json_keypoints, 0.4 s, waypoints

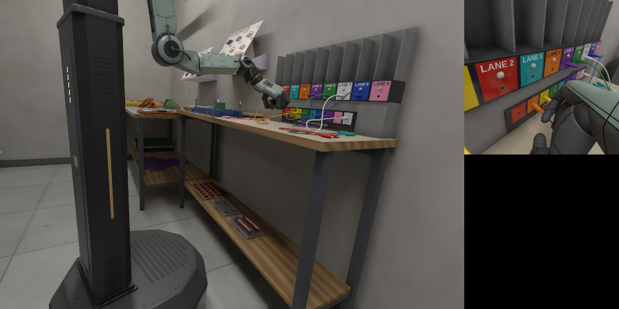R 621 -175 914, 50 9 -86, 23 -97 3, 11, tips 22 34 129, 23 77 131, 8 53 87, -13 49 77. Base. Camera -311 -827 934, 69 69 -23, 72 -69 7
{"arm": {"points": [561.6, -185.3, 1017.3, 617.5, -159.7, 913.0, 624.7, -190.3, 914.1], "thumb": [22.0, 34.3, 128.9], "index": [23.3, 77.0, 131.1], "middle": [8.0, 52.5, 87.4], "ring": [-13.3, 49.3, 77.4]}, "base": [0.0, 0.0, 0.000]}

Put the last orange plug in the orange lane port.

{"arm": {"points": [577.8, -142.0, 983.0, 618.5, -95.3, 879.1, 635.8, -119.7, 879.2], "thumb": [22.1, 35.1, 128.4], "index": [23.2, 77.0, 131.0], "middle": [8.0, 52.2, 89.0], "ring": [-13.3, 48.1, 79.4]}}
